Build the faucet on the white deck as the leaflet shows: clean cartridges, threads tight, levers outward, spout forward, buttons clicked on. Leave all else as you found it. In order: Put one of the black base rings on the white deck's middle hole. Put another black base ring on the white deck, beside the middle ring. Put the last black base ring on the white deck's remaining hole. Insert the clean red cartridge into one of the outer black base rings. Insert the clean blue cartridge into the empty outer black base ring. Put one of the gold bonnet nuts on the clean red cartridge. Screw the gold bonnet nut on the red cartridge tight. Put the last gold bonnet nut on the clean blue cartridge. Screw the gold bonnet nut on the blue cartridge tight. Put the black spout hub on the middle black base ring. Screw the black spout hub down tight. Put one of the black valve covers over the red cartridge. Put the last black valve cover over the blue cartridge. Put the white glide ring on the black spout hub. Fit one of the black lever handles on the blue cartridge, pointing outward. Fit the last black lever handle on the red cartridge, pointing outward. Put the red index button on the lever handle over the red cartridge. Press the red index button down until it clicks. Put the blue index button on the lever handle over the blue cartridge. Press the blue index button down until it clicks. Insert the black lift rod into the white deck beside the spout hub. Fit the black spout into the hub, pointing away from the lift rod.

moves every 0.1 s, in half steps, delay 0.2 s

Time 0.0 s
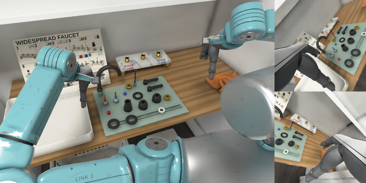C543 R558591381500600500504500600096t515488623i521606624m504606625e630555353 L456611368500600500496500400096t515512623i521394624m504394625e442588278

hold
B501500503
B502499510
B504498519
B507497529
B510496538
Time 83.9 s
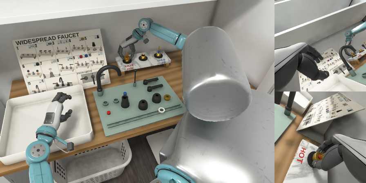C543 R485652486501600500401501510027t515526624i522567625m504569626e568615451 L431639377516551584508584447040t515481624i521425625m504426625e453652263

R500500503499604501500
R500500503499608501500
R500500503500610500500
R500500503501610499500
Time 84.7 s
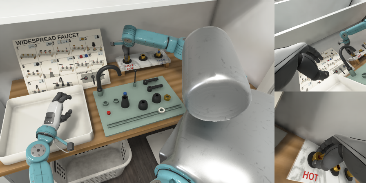C543 R484652487499600500505500600027t516526624i522566625m504568626e557615448 L431639378516552584508584447040t515481624i521425625m504426625e453652263

R503500500501542499500
Rt501520494i499489497m500491497
Rt501522493i499487496
R501500499m501491497
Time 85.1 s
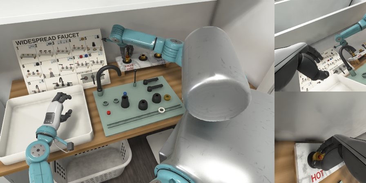C543 R484652487500600500548500588027t517526624i521567625m504568625e541612440 L431639378516552584508584447040t515481624i521425625m504426625e453652263

Rt500513497i499492498m501495498
Rt500502500i500499500m500499500
R501500499499492501500t500499500i500501500m500501500
R501500499499478501500t500499500i500501500m500501500
R501500499500456500500t500498500i500502500m500502500
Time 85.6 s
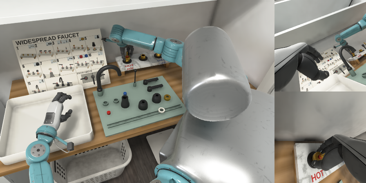C543 R484652487500600501548499588029t517525625i521568625m504569626e541612440 L431639378516551584508584447040t515481624i521425625m504426625e453652263

R500500500500426500500t499498500i500502500m500503500
R500500497499402499500t499495500i500505500m500505500
R501500496499392499500t498496500i500504500e600504537
R501500496499388501500
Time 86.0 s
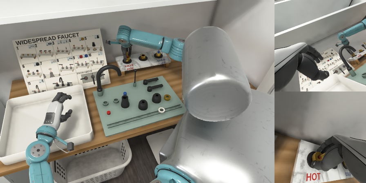C543 R485652487500600500510500599034t517522625i521571625m504572626e551614446 L431639378516551584508584447040t515481624i521425625m504426625e453652263

R500500497499388501500
R501498499499390501500
R501498499499394501500
R501498501499398501500
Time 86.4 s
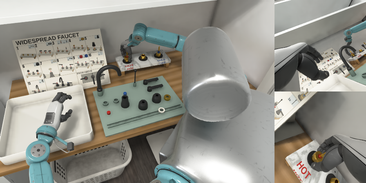C543 R485653486501600500436501577041t515519625i522574625m504575626e569616452 L431638378516551584508584447040t515481624i521425625m504426625e453652263

R501500501499400501500
R501500501500402503500
R500500500500414503500
R500498500500426500500
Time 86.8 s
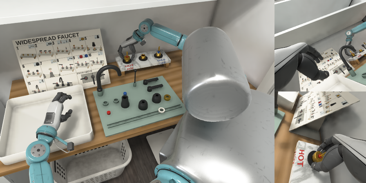C543 R486652487501600500401501514041t515519625i522574625m504575626e572617452 L431639378516551584508584447040t515481624i521425625m504426625e453652263

R500498500501440499500
R500500500501464501500
hold
hold
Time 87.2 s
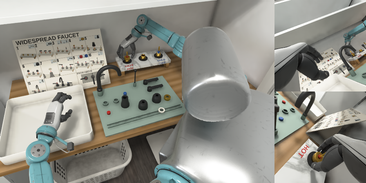C543 R485652486500600500406500465041t515519625i522574625m504575626e557614448 L431639378516552584508584447040t515481624i521425625m504426625e453652263

hold
Rt500505500i500497500m500496500
Rt500507500i500495500m500494500
Ri500495500m500494500
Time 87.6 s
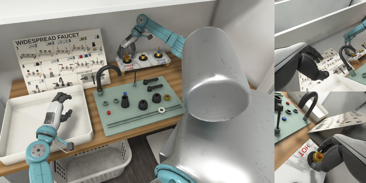C543 R486652487499600500407499463041t515519625i522574625m504575626e554613447 L431639378516551584508584447040t515481624i521425625m504426625e453652263

Rt500505500i500495500m500494500
Rt499500500i500498500m500499499
Rt500508498i499495499m500496498
Rt501517495i499490497m501494497
Rt502523493i499486496m501492497
R500498500500504500500t501518495i500489497
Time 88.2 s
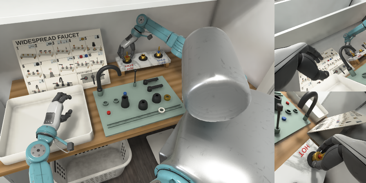C543 R486652487500600500407500463029t515525624i521569625m504569625e554613447 L431639378516551584508584447040t515481624i521425625m504426625e453652263

R500498500501522499500t501514496i500491497m500494498
R500498500501544499500e566512522
R500500500500568500500i499492498
R500500500499588501500t501517495i499490497m500493498
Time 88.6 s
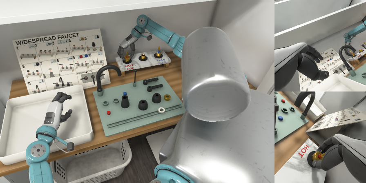C543 R486652487501600501404501473027t515526624i522568625m504569625e558614449 L431639378516551584508584447040t515481624i521425625m504426625e453652263

R499498499499596501500t502519495i499488497
R497500500500598500500t502521494i499487497m500492498
R497500500501602501500
R499500501501606501500
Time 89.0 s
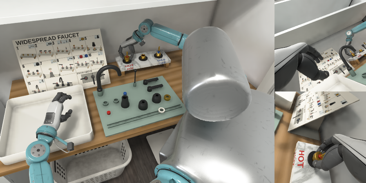C543 R485653486501600500406501534027t515527624i522568625m504569625e573616452 L431639378516551584508584447040t515481624i521425625m504426625e453652263

R497500503499608501500m501491497
R497500503500608500500
R499500504500608500500t502519494
R499500504501608501500t502514496i499491497m500494498
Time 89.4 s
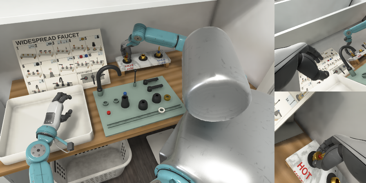C543 R485653486500600499455501590027t515527624i522568625m504569625e569615451 L431639378516552584508584447040t515481624i521425625m504426625e453652263

R500500503500602500500t502515496i499490497m500494498
R500498503501594499500i499492498
R501498501501564499500t502515496
Rt502516496
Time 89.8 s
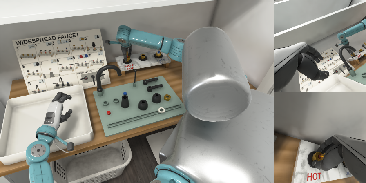C543 R484653487500600499529501596027t515526624i522568625m504569625e550614445 L431639378516552584508584447040t515481624i521425625m504426625e453652263

R501498499500506500500t502515496
hold
Rt502518495i499489497m501494498
R500498500500498500500t502517495
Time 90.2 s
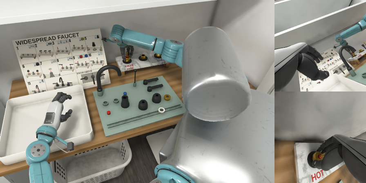C543 R484653487500600500548500588028t516526624i521568625m504569625e541613440 L431639378516552584508584447040t515481624i521425625m504426625e453652263

Rt501508498i500495499m500497499
R500500500500496500500t500499500i500501500m499500500
R500500500500488500500t500499500m500501500
R500500500500476500500t500499500i500502500m500502500
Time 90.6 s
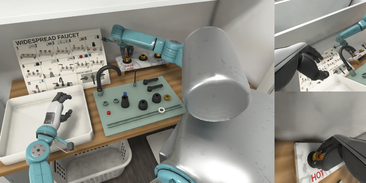C543 R484653487500600500547500588028t516525624i521568625m504569625e541613440 L431639378516552584508584447040t515481624i521425625m504426625e453652263

R500500500500448500500t500498500i500502500m500503500e559504532
R500500497500416500500t500496500i500504500m500504500
R503500497499396501500t499495500
R503500497499390501500
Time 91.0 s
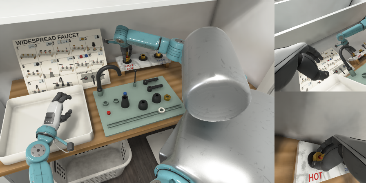C543 R484653487500600501521499598034t516523624i521571625m503572625e547614444 L431639378516551584508584447040t515481624i521425625m504426625e453652263

R501500496500388500500e587502524
R501500496500388500500
R504500499499392501500
R504500501499398501500
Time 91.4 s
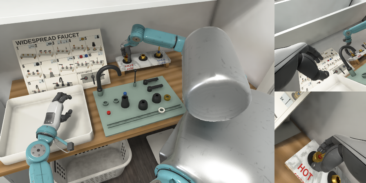C543 R485653486501600501445500584040t515519624i521574625m504574626e567616451 L431639378516551584508584447040t515481624i521425625m504426625e453652263

R501498501499400501500
R501498501499400501500
R501498501499406501500m501500500
R501500501500418500500
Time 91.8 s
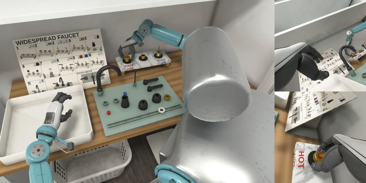C543 R485653486501600500403501525041t515519624i521574625m504574626e573617452 L431639378516551584508584447040t515481624i521425625m504426625e453652263

R500500500503430500500
R500500500501450501500
R501500501500476500500
R501500501
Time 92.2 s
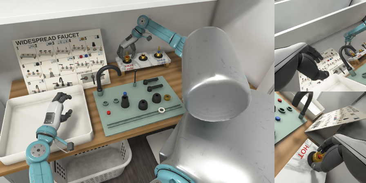C543 R485652486500600500405500469041t515519624i521574625m504574626e560615449 L431639378516552584508584447040t515481624i521425625m504426625e453652263

R501500501501500499500
hold
Rt500505500i500495500m500494500
hold
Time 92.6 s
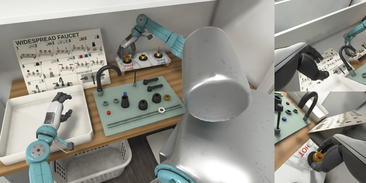C543 R486652486500600500407500463041t515519624i521574625m504574626e554612447 L431639378516552584508584447040t515481624i521425625m504426625e453652263

Rt500505500i500495500m500494500
Rt500504500i500495500m500500499
Rt500504500i499500500
Ri500498499m500497499
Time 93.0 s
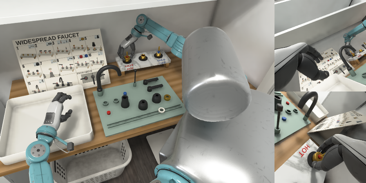C543 R486652486500600500407500463031t515523624i521569625m504570626e554612447 L431639377516551584508584447040t515481624i521425625m504426625e453652263

Rt501510498i500492498m500493499
Rt501514496i500489497m500492498
R500500500500510500500
R500500500500528500500t501514496i499490498m500492498
R500500503500554500500e575518522
R499500501500578500500t501516496i499490498m500492498
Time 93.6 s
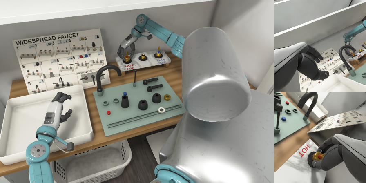C543 R486652486500600500406500466028t516526624i522567625m504569625e556613448 L431639377516551584508584447040t515481624i521425625m504426625e453652263

R500502500500594500500t500519494i499487496m500491497
R500502500500598500500t500521494i499486496m500490497
R499502501500600500500t501521494
R499502501500604500500m501490497
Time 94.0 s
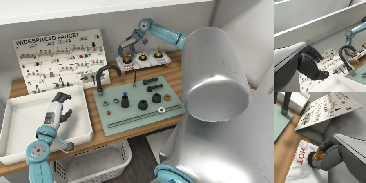C543 R485652486501600500401501516027t516526624i522567625m504569626e571616452 L431639377516551584508584447040t515481624i521425625m504426625e453652263

R500502503501608501500
R500502503501608501500
R500500503501608499500
R500500503500608497500
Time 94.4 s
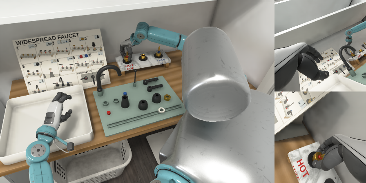C543 R484653486500600500437500578027t515526624i522567625m504569626e571615452 L431639378516551584508584447040t515481624i521425625m504426625e453652263

R500500503501608499500
R501500501500600500500
R503500500500584500500
R503500500501548499500
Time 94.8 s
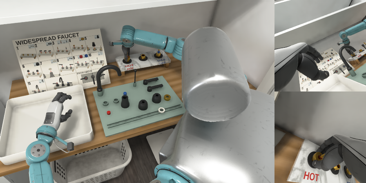C543 R484653487500600500510500599027t515526624i522566625m504568626e553615447 L431639378516552584508584447040t515481624i521425625m504426625e453652263

R501500499
R501500499500502500500
hold
Rt500515496i499491497m500493498
